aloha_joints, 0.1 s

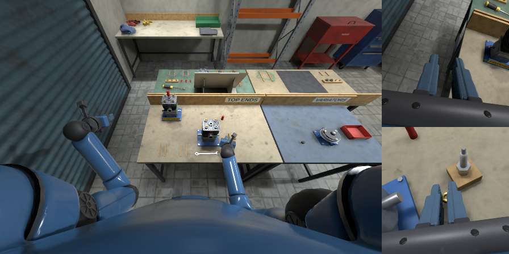R joints -2 -8 93 -29 -36 -143, 549 -265 39, 77 -26 -59, -32 -95 0, 12. L joints 36 9 129 21 -90 162, 521 438 323, 78 12 -62, 15 -99 0, 24. Torso joints 788. Base. Head 0 56. Camera 102 0 851, 56 0 -83, 0 -100 0
[0.632, 0.156, 2.258, 0.373, -1.570, 2.833, 0.26, -0.029, -0.142, 1.618, -0.505, -0.623, -2.500, 0.13, 0.788, 0.000, 0.000, 0.000, 0.000, 0.977]

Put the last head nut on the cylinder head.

[0.633, 0.155, 2.259, 0.374, -1.570, 2.833, 0.26, -0.047, -0.194, 1.785, -0.484, -0.746, -2.525, 0.09, 0.788, 0.000, 0.000, 0.000, -0.001, 0.976]
